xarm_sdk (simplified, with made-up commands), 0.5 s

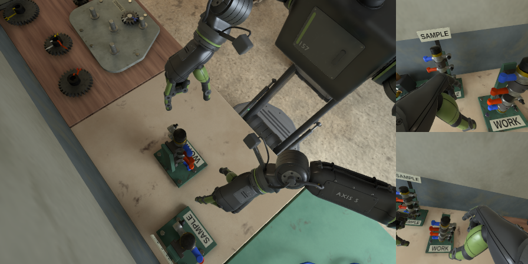R 507 -85 285, 12 32 -94, 94 -35 0, 53, tips 15 1 125, 15 94 126, 6 44 73, -10 41 65, -22 40 58. L 561 91 139, 10 -49 -87, -98 -18 -1, 59, tips 16 3 125, 15 -98 126, 6 -43 74, -10 -40 66, -21 -39 60. Camera 688 134 796, -27 -26 -93, -78 62 6
right.set_servo_cartesian([507.0, -85.3, 285.1, 179.9, -19.8, 69.7])
right.set_gripper_position(468)
right.move_thumb(14.8, 0.7, 125.0)
right.move_index(15.0, 93.5, 125.8)
right.move_middle(6.3, 43.7, 73.3)
right.move_ring(-9.6, 40.5, 65.3)
right.move_little(-21.8, 39.7, 58.4)
left.set_servo_cartesian([561.4, 90.8, 139.3, -179.4, -30.1, -79.8])
left.set_gripper_position(522)
left.move_thumb(15.6, 3.5, 124.5)
left.move_index(14.7, -97.7, 125.6)
left.move_middle(6.3, -43.3, 74.2)
left.move_ring(-9.7, -40.3, 66.1)
left.move_little(-21.4, -39.4, 59.5)

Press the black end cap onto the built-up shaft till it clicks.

right.set_servo_cartesian([468.5, -112.3, 301.3, 180.2, -19.6, 69.6])
right.set_gripper_position(540)
right.move_thumb(14.8, -5.1, 124.6)
right.move_index(15.1, 97.9, 125.6)
right.move_middle(6.3, 43.7, 73.9)
right.move_ring(-9.6, 40.5, 65.1)
right.move_little(-21.0, 39.1, 59.5)
left.set_servo_cartesian([561.5, 90.4, 139.1, -179.4, -30.1, -79.7])
left.set_gripper_position(535)
left.move_thumb(15.4, 4.9, 124.2)
left.move_index(14.9, -97.6, 125.8)
left.move_middle(6.3, -43.2, 73.9)
left.move_ring(-9.7, -39.7, 65.4)
left.move_little(-21.2, -39.4, 59.6)
